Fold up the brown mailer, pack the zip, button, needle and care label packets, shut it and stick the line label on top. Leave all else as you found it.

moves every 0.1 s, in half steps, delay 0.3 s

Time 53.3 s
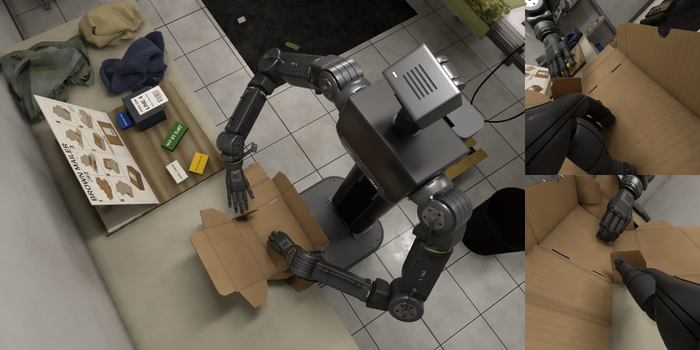C569 R491832361501600494518494402023t547587562i522617586m504629584r485621582l467602574e523771446 L531837311499600499556500417060t513496604i517425605m504424605r490423602l477422591e611785264

R569518607488510499500
R593520608488512497500l500499500
R606522599490512497500
R615532586490512499500 Lt500501500
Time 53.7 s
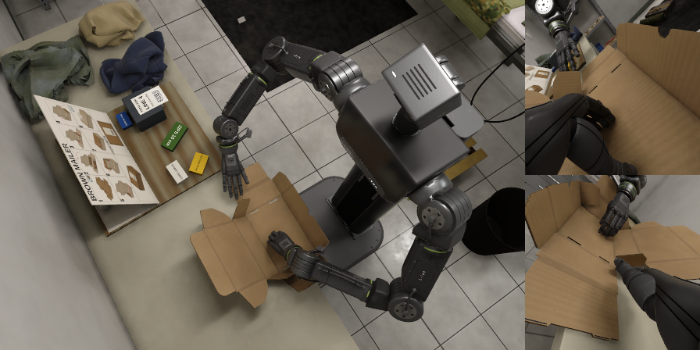C569 R492835377502599485515485402024t547587562i522618585m504629585r485621582l467602573e531764458 L531837311499600499556500417060t513497604i517425605m503424605r490423602l477422591e611785264

R626542572490512499500l500503496e630494535 Li501502501
R630552561490514499500e643510515
R631556547490514499500e642518497
R615550524492512499500 Li501502501m500512502
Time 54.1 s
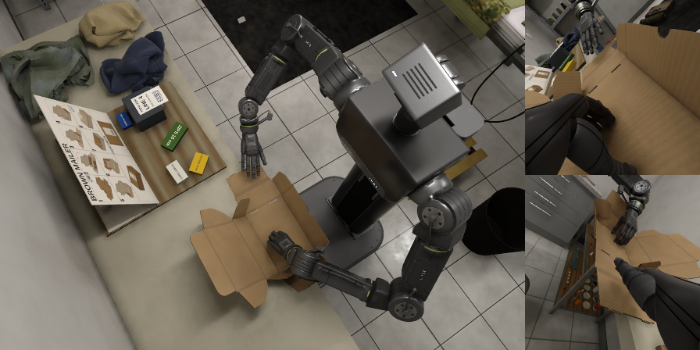C569 R511840394501597477507477403024t547587562i522618584m504629586r485621582l467599576e550758468 L531837311499600499556500417060t512497604i517425605m503424605r490423602l477422591e611785264

R586534496494510498500l499502497
R557514462498510498500 Lt500499500
R535496430500508498500 Li502502500m500513502
R521486429500506500500
